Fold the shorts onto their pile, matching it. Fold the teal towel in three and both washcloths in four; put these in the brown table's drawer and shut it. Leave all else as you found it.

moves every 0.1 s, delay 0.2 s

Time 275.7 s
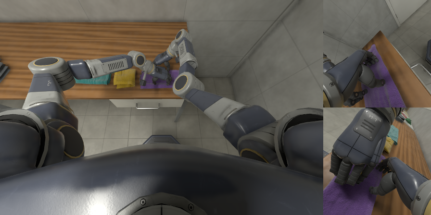C569 R500657375500600491400500500063t515508624i521586626m504586625r487586621l472588609e526597308 L500657353500599510400500500062t515492624i521415626m504415625r487414622l473412610e412581312 E500569

R501503498501500501500 L500502499e502500501
R501504498 L500504499500500499500e502502500
R500504499501500501500 L501505499
R500505499 L500506499499500499500
R501506498501500501500 L500506500
R501504498 L501504499
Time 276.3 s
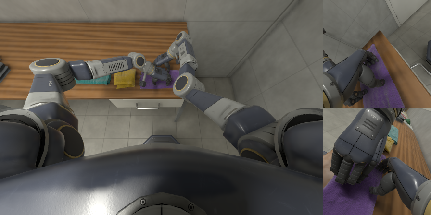C569 R500659375499600492400499500063t515508624i521586626m504586625r487586621l472588609e527598308 L500659353501600510400501500062t515492624i521415626m504415625r487414622l473412610e412582311 E500569

R500503498 L501503499
Li500499500
Lt501500500m500499500
hold
Lt501499500
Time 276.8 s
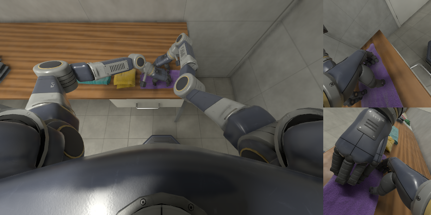C569 R500660376498600493400498500063t515508624i521585626m504585625r487586621l472588609e527598308 L500660353502600509400502500062t515492624i521415626m504415625r487414622l473412610e413584311 E500569

Rt500506501i500496500m500496501r500496500l500496500 Lt501495500i500503500m500504500r500504500l500501500
Rt500507500m500495500r500495500l500495500 Lt500494500i500504500m500505500r500505500l500502500
Rt500506500i500496500r500495500l500495500 Li500505500r500505500
Ri500495500m500495500r500495500l500496500 Lt500495500i500505500m500505500r500505500l499503499
Rt500505500i500495500m500495500r500495500l500495500 Lt501495500i500505500m500505500r500505500l500503499
Ri500495500m500495500r500495500l500495500 Lt501495500i500505500m500505500r500505500l500503500
Rt500505500i500495500m500495500r500495500l500495500 Lt501495500i500505500m500505500r500505500l500505500
